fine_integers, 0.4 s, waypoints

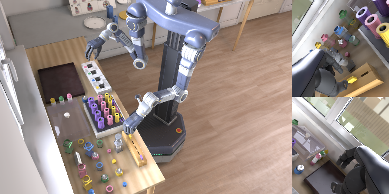R 346 -350 237, 43 -3 -90, 90 -9 43, 42, tips 15 18 124, 24 75 126, 6 75 125, -10 40 66, -22 39 60. L 544 161 104, 14 13 -98, -93 36 -9, 9, tips 15 -30 124, 15 -63 125, 6 -44 74, -10 -40 66, -22 -39 59. Base. Camera 1264 762 1442, -55 -39 -74, -64 77 7
34605,-34967,23716,20629,18674,4344,4178,1510,1837,12414,2400,7494,12553,576,7535,12522,-988,4027,6591,-2157,3896,5987,54384,16133,10364,-16781,24264,337,865,1490,-2994,12415,1517,-6349,12498,622,-4371,7419,-1025,-4026,6562,-2181,-3894,5914,0,0,0

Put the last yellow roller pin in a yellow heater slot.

34630,-34962,23706,20632,18676,4342,4163,1523,1814,12415,2393,7473,12556,573,7542,12519,-989,4028,6606,-2131,3899,5991,54296,16033,7007,-16781,24248,344,842,1495,-3019,12395,1471,-6362,12493,606,-4397,7356,-1033,-4019,6521,-2151,-3887,5915,4,4,-3
